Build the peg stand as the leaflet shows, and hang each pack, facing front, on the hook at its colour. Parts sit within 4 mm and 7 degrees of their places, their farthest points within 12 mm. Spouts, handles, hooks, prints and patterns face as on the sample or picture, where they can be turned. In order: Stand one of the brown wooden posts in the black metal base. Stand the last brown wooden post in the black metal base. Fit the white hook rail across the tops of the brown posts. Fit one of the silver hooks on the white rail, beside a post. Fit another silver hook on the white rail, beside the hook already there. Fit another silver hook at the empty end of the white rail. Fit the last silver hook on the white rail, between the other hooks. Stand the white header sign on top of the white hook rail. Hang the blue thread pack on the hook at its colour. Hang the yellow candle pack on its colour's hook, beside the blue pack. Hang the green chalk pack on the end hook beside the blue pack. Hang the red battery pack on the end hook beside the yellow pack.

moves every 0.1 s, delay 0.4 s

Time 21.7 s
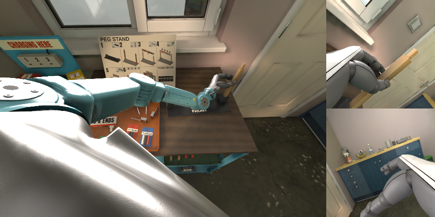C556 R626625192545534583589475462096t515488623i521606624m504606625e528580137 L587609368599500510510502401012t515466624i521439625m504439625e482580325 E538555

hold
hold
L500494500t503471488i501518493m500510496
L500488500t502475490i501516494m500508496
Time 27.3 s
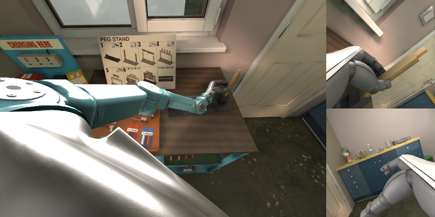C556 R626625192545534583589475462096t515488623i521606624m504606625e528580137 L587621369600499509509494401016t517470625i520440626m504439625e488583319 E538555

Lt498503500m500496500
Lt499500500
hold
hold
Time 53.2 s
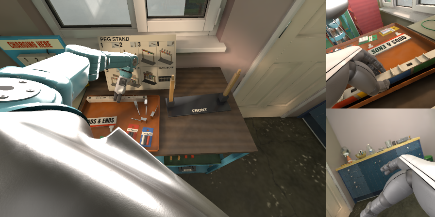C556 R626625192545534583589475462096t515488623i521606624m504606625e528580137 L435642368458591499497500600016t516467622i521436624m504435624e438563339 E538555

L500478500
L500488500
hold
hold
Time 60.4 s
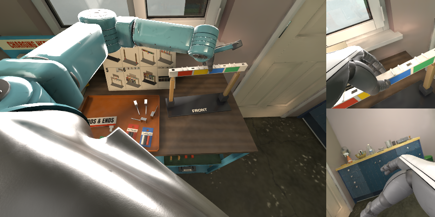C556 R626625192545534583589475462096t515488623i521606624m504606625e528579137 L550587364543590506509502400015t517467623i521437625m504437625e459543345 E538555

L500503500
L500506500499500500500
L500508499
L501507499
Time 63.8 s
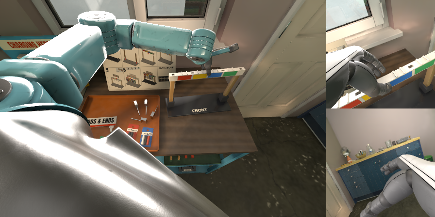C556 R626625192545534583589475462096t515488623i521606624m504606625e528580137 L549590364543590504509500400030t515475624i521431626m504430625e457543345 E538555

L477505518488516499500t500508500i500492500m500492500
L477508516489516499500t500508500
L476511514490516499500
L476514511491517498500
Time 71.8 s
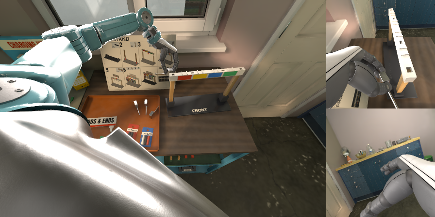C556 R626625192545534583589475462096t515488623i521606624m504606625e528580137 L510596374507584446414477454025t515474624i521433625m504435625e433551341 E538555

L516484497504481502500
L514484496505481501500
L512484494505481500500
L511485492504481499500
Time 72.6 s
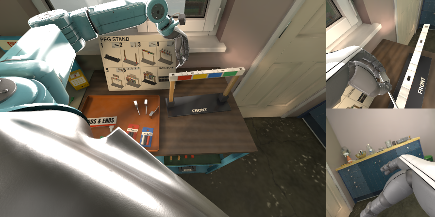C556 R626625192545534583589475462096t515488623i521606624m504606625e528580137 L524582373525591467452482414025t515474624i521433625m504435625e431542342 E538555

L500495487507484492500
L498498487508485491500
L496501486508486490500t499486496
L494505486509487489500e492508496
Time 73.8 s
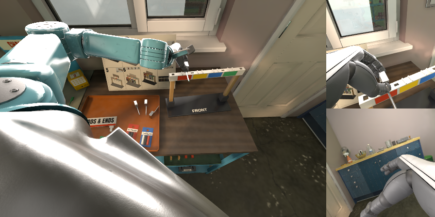C556 R626625192545534583589475462096t515488623i521606624m504606625e528580137 L524582361559579517509514401025t514474624i521434625m504435625e426547340 E538555

L500501500
L500503500500500501500t502486496
L500506500
L500507500500499501500
L499506500
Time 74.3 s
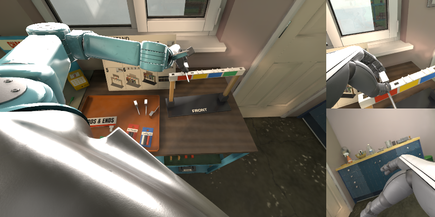C556 R626625192545534583589475462096t515488623i521606624m504606625e528580137 L524582361559579517510514401025t514474624i521434625m504435625e426548339 E538555

L500505500
L500506500
L500506500
L500506500
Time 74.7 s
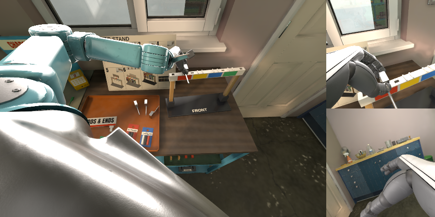C556 R626625192545534583589475462096t515488623i521606624m504606625e528580137 L524585361558579517510514401025t514474624i521434625m504435625e427549340 E538555

L500506500
L500506500
L500506500
L500506500
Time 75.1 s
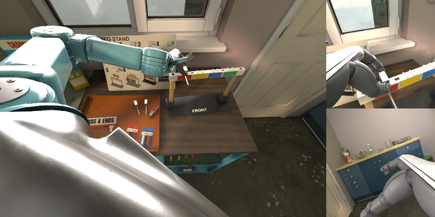C556 R626625192545534583589475462096t515488623i521606624m504606625e528580137 L524587361558579517510514402025t514474624i521434625m504435625e427550339 E538555

L500506500
L500506500
L500506500
L500506500
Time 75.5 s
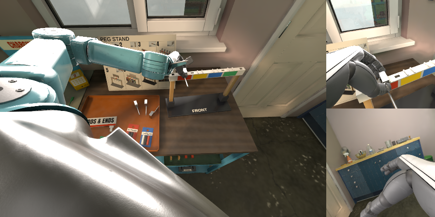C556 R626625192545534583589475462096t515488623i521606624m504606625e528580137 L524589361558579517510514402025t514474624i521434625m504435625e427551339 E538555

L500505500
hold
hold
Lt500492499i500505499m501504499
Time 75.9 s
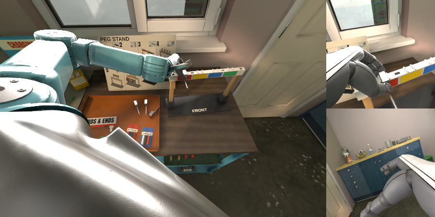C556 R626625192545534583589475462096t515488623i521606624m504606625e528580137 L524592361558579517510514402025t514474624i521434625m504435625e427552339 E538555

Lt500499500i500501500m500501500
Lt500501500i500499500m500499500
Lt500501500i500498500m499498500
Lt500502500i500498500m500498500
Lt500502500i500497500m500497500
Lt500506500i500495500m500492500
hold
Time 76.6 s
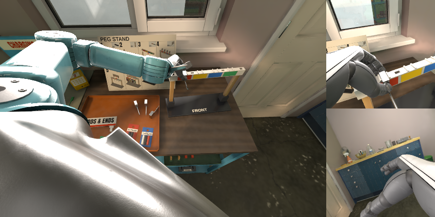C556 R626625192545534583589475462096t515488623i521606624m504606625e528580137 L524593361558579517510514402028t515476624i521433625m504434626e427552339 E538555

Li500497500m500495500
Lt500501500
Li500499500
hold
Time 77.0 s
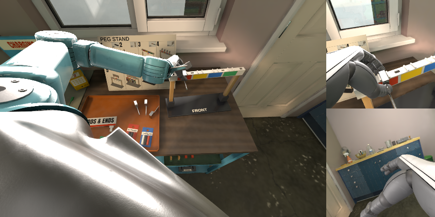C556 R626625192545534583589475462096t515488623i521606624m504606625e528580137 L524593361558579517510514402036t515479624i521428625m503428626e427552339 E538555

Lt500499500
hold
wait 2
L498495499
L496489499500500501500
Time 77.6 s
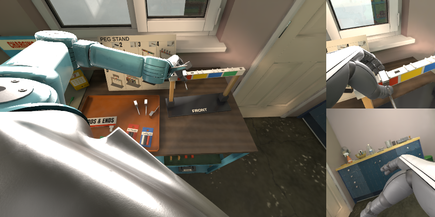C556 R626625192545534583589475462096t515488623i521606624m504606625e528580137 L524593361558579517510514402041t515481624i521426625m503425626e427552339 E538555

L494483498500501506500
L494480496500502511500
L493481495500502515500
L492486496500502518500e512485507
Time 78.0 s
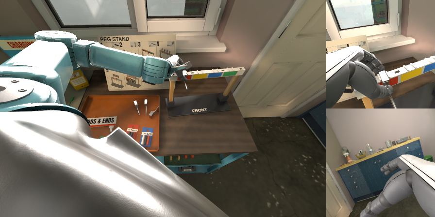C556 R626625192545534583589475462096t515488623i521606624m504606625e528580137 L524593361558579517510514402040t515481624i521426625m503425626e427552339 E538555

L492491497500502520500
L491494498500502520500t500503500i500497500m501497499
L488498499500503519500
L484502500500503519500m500498500
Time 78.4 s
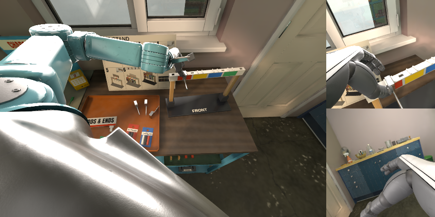C556 R626625192545534583589475462096t515488623i521606624m504606625e528580137 L521585359547586516506515401040t515481624i521426625m503425626e428548340 E538555

L476510502499504519500
L469518504498504519500
L464528503497506516500
L464536499497507514500
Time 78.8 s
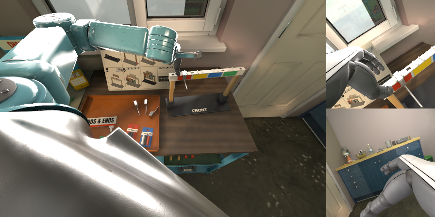C556 R626625192545534583589475462096t515488623i521606624m504606625e528580137 L515583358522596515499516401044t515482624i521424625m504423625e433543342 E538555

L470542492499508515500e484506494
L478544486501509516500
L485541482502510516500
L490539479503510516500
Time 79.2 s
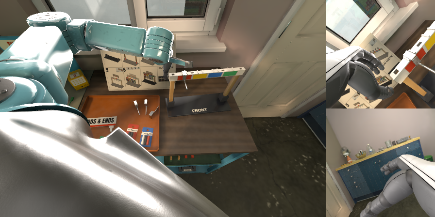C556 R626625192545534583589475462096t515488623i521606624m504606625e528579137 L503590359498599512488512401046t515483624i521423625m504423625e428543341 E538555

L494538478503510517500
L496537477503509517500
L498537477504509516500
L499536477504509516500e532525500
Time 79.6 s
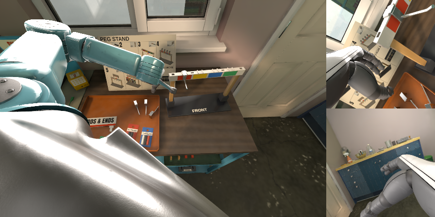C556 R626625192545534583589475462096t515488623i521606624m504606625e528579137 L492607354477596514473508404046t515483624i521423625m504423625e426547339 E538555

L500534480503508514500e531522498
L501529485502507511500
L501518492501504507500
L500507497
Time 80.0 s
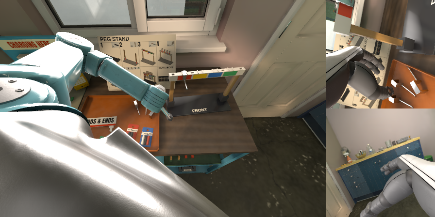C556 R626625192545534583589475462096t515488623i521606624m504606625e528579137 L489622345458588524459505409046t515483624i521423625m504423625e436557340 E538555

hold
hold
hold
L499509501
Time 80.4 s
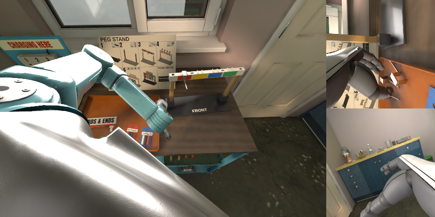C556 R626625192545534583589475462096t515488623i521606624m504606625e528580137 L489634339447579531450501414046t515483624i521423625m504423625e446565339 E538555

L497519502
L496520503
L497515502t500497500i500502500m500503500
L498510501i500501500m500501500
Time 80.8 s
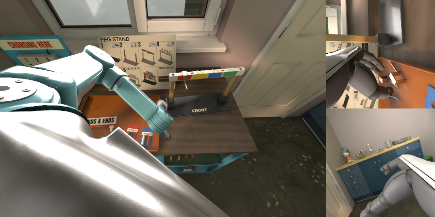C556 R626625192545534583589475462096t515488623i521606624m504606625e528580137 L489635339446578531450500414046t515483624i521423625m504423625e446566339 E538555

L499507500t500492499i500504500m500502499
L499504500t500498500m500502500
Lt500496500
Lt500501500
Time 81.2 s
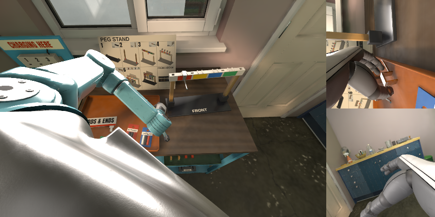C556 R626625192545534583589475462096t515488623i521606624m504606625e528580137 L487641340446578531450500413045t515483624i521423625m504423625e446569338 E538555

Lt500498500i500502500
Lt500493499i500505499m500503499
Lt500497500i500503500m500505500
Lt500498500i500503500
Lt500502501i500502501m500504501
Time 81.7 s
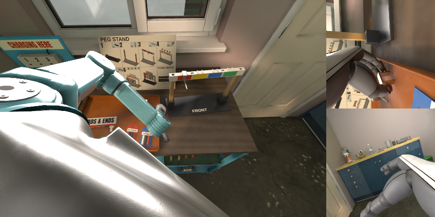C556 R626625192545534583589475462096t515488623i521606624m504606625e528580137 L487643340446578531450500414036t515478624i521427625m504426625e446569338 E538555

Lt500503501i500503501m500505500
Li500504501m500505500
Li500506500m500506500
Li500507500m500500499
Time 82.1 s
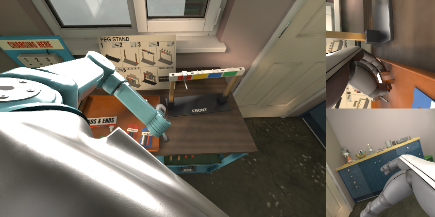C556 R626625192545534583589475462096t515488623i521606624m504606625e528580137 L487643340447579531450500413029t515475624i521431625m504431625e446569338 E538555

Li500507499m500499499
Lt501491499i500504499m500502499
Lt501484497i499506497m500505499
L500500500t502479495i499509496m501507498
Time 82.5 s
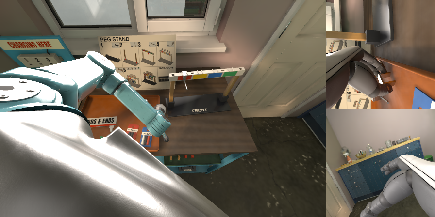C556 R626625192545534583589475462096t515488623i521606624m504606625e528580137 L487643340447579531450500413028t515478625i521436626m504436626e446569338 E538555

L500495500t502482495i499511496
L500487500t502482495m501507498
L500477500i500512497m500507498e498488506
L501473500t501483496e497485507
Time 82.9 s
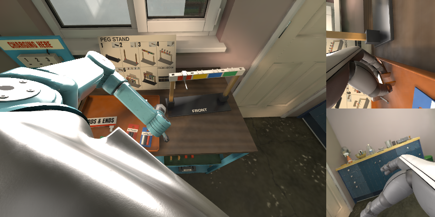C556 R626625192545534583589475462096t515488623i521606624m504606625e528580137 L487643340447579531450500413025t515476625i521437626m504436625e446569338 E538555

L501480500
L500492500
hold
hold
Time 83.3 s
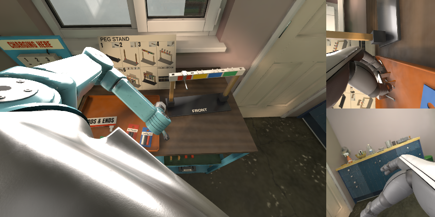C556 R626625192545534583589475462096t515488623i521606624m504606625e528579137 L487636340447579531450500414024t515476624i521436626m504436625e445567339 E538555

L503488500498506501500
L505477499495513501500
L507472499492516502500
L509474500491517503500
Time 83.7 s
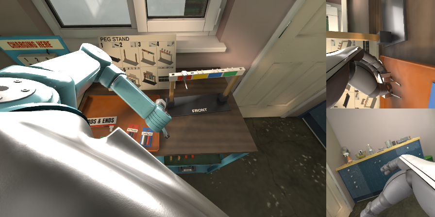C556 R626625192545534583589475462096t515488623i521606624m504606625e528580137 L487633340447579531450500413024t515476625i522437626m504436625e444564340 E538555

L512476500490517503500
L512477500490517503500
L513477500491517504500e490477503
L513478500492517504500e494479502
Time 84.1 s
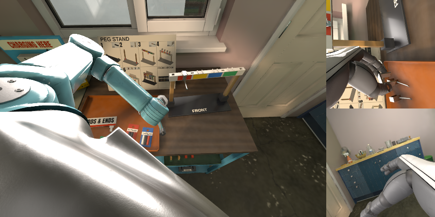C556 R626625192545534583589475462096t515488623i521606624m504606625e528580137 L490624340451580534436492424024t515476625i522437626m504436625e440558341 E538555

L513479500492518504500e494480501
L513479500493518504500
L514479500494518503500
L514479500494518503500
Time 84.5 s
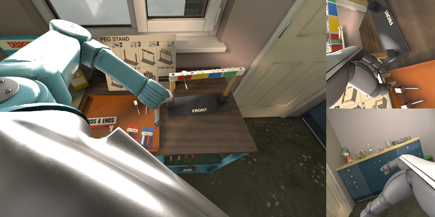C556 R626625192545534583589475462096t515488623i521606624m504606625e528580137 L494616340454582535421481441024t515476625i522437626m504436625e435549342 E538555

L514479500494519503500
L514479500495519502500
L513479500496519500500
L513479500496519499500
